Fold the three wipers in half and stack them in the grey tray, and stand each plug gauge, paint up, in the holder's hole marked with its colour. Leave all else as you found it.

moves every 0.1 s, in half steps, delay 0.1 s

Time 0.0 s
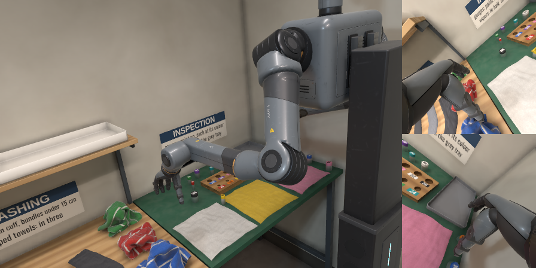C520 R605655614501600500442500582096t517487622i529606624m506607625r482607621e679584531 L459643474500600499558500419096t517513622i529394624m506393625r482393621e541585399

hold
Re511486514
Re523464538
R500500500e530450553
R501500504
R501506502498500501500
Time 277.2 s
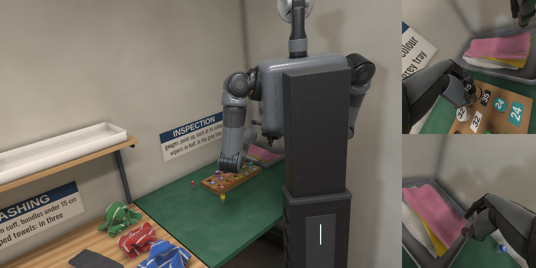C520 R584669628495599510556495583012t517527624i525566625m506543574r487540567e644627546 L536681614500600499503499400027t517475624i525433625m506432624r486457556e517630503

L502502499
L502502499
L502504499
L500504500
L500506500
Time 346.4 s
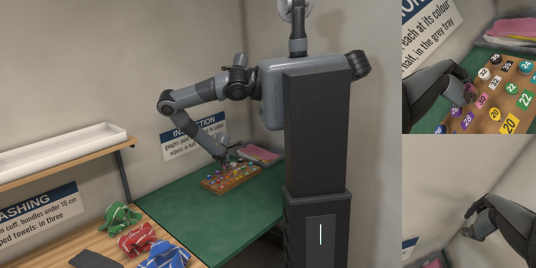C520 R547584658497592539519463591012t517527624i525566625m506543574r487540567e621585586 L513683597508600502526500403021t517473623i525436624m506434625r486457556e461573536

L500506500
L500508500
L500508500
L500506500
L500504500
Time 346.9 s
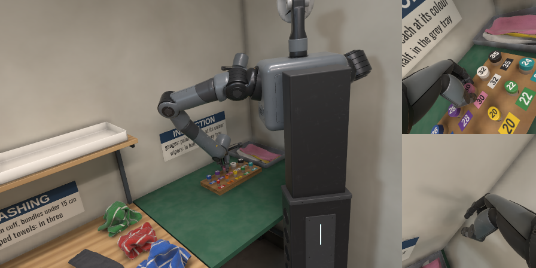C520 R547584658497592539519463591012t517527624i525566625m506543574r487540567e621585586 L513685597508600502525500403021t517473623i525436624m506435625r486457556e462574537

L500502500
L500502500
hold
hold
hold
Rt500498500i500501500 L500502500t501482495i499508498m500509497
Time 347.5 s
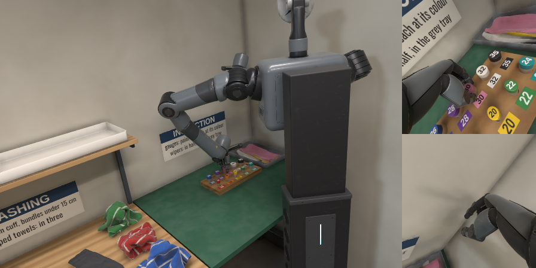C520 R547584658497592539519463591012t517527624i525566625m506543574r487540567e621585586 L513686597508600502525500403021t517473623i525436624m506435624r486457556e462575537

Rt500492500i500507500 Lt500494499i500503499m500503499
Rt500487500i501512500 Lt500501500i500499500m500499500
Rt500483500i501516500 Lt500501500i500499500m500499500
Rt500482500i501518500 Lt500501500i500498500m500498500
Rt500483500i501516500 Lt500502500i500498500m500498500
Lt500505500i501494500m500494500r500501502
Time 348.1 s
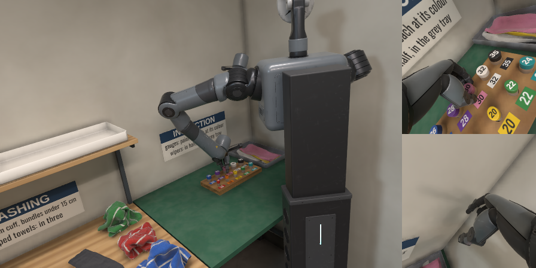C520 R547584658497592539519463591042t516507624i527586626m506543574r487540567e621585586 L513686597508600502526500403026t517476624i525434625m506432625r486457556e462575537

Lt500508500i501492500m500493500r500501505
Lt500505500r500503506
Lr500502506
Lr500501505
Lr500500504
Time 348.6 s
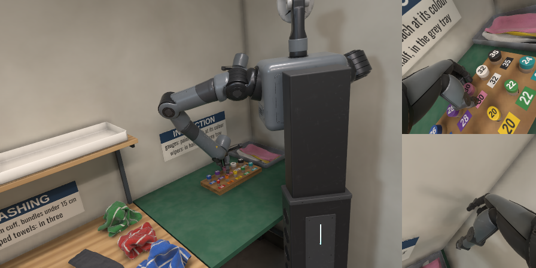C520 R547584658497592539519463591054t516498624i528593625m506543574r487540567e621585586 L513686597508600502525500403040t516482624i526426625m506425625r487460563e462575537

Lt500499500
hold
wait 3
L500492500
L500482500
L503470500
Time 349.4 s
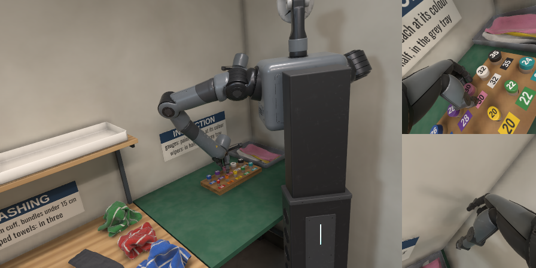C520 R547584658497592539519463591054t516498624i528593625m506543574r487540567e621585586 L513685597508600502526500403040t517481624i526425625m506425625r487460566e462575537

L508460497
L524454489
L541456481
L555462476e502498509
L560468473498498501500t500503500i500497500m500498500
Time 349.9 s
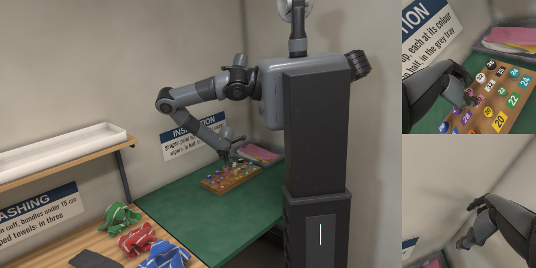C520 R547584658497592539519463591054t516498624i528593625m506543574r487540567e621585586 L519674594508600502526500403040t517481624i526425625m506425625r487460566e461570535

L562474473497496502500t500508500i501492500m500492500
L565478473498496504500t500513500i501487500m500487500
L565482473500494503500t500517500i502484500m500483500
L567486472500492503500i501487500m500487500
L567488472498492504500t500508500e531558531
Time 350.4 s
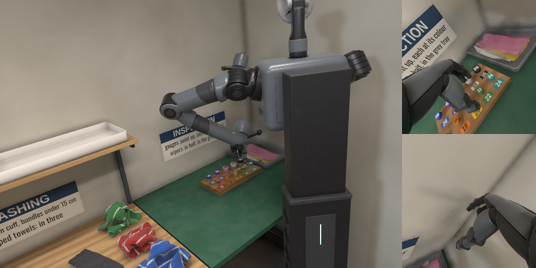C520 R547584658497592539519463591054t516498624i528593625m506543574r487540567e621585586 L536668587506600501530500405070t516496624i528410625m506410625r487460566e463577540

L568490471498494504500e537560535
L568492474498492504500e544566532
L566494475498492504500e550568527
L556496478499494506500e550558523
L546500481498494504500e543548517
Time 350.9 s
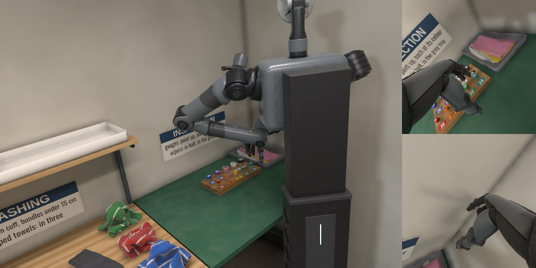C520 R547584658497592539519463591054t516498624i528593625m506543574r487540567e621585586 L554666580502600500537499407080t516501624i528405625m506405625r487460566e474594548

L533500487
L521498492500498500500
L509500496501498502500
hold
hold
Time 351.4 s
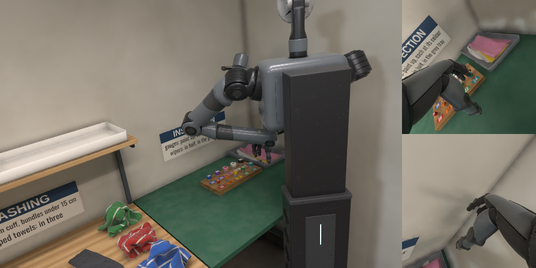C520 R547584658497592539519463591054t516498624i528593625m506543574r487540567e621585586 L560666577500600500540500408080t516501624i528405625m506405625r487460566e481602550

hold
hold
hold
hold
hold
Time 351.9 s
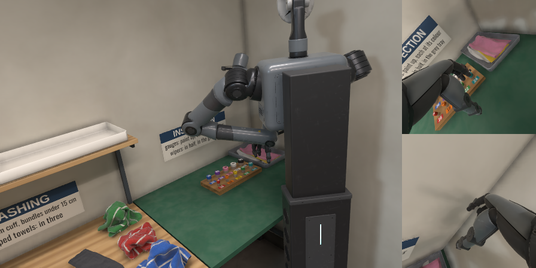C520 R547584658497592539519463591054t516498624i528593625m506543574r487540567e621585586 L560666577500600500540500408080t516501624i528405625m506405625r487460566e482602550

hold
hold
hold
hold
hold
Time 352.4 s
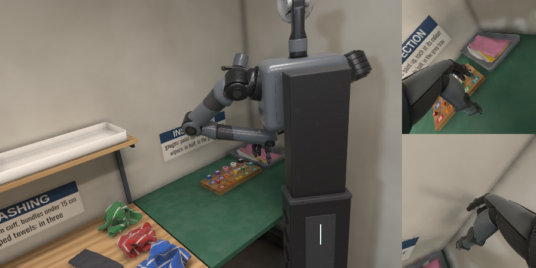C520 R547584658497592539519463591054t516498624i528593625m506543574r487540567e621585586 L560666577500600500540500408080t516501624i528405625m506405625r487460566e482602550

done
